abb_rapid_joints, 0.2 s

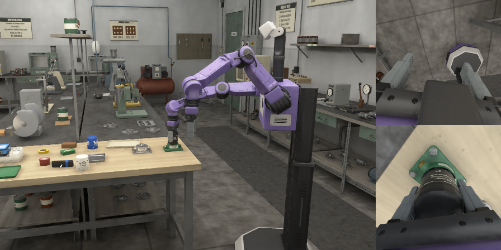R joints 92 2 36 30 -17 -81 53, 671 -168 76, 0 0 -100, 22 97 0, 69. L joints 144 -2 -41 90 47 -76 -25, 483 475 292, 0 0 -100, 0 -100 0, 94. Torso joints 783. Base. Camera 330 1997 698, 11 -97 -24, -99 -11 0
T_ROB_R: MoveAbsJ [92.5,2.3,36.2,30.5,-16.7,-80.7,52.6], vmax, fine, tool0;
T_ROB_R: g_MoveTo 68.8;
T_ROB_L: MoveAbsJ [144.3,-1.5,-40.6,90.2,47.4,-76.0,-24.8], vmax, fine, tool0;
T_ROB_L: g_MoveTo 94.0;
Set_torso [782.6];
Set_base [0.0,0.0,0.0];

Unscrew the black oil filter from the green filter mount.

T_ROB_R: MoveAbsJ [89.8,2.7,43.8,27.0,-22.8,-84.3,12.1], vmax, fine, tool0;
T_ROB_R: g_MoveTo 58.9;
T_ROB_L: MoveAbsJ [144.1,-1.4,-40.5,89.9,47.4,-76.1,-24.7], vmax, fine, tool0;
Set_base [0.1,0.0,0.0];
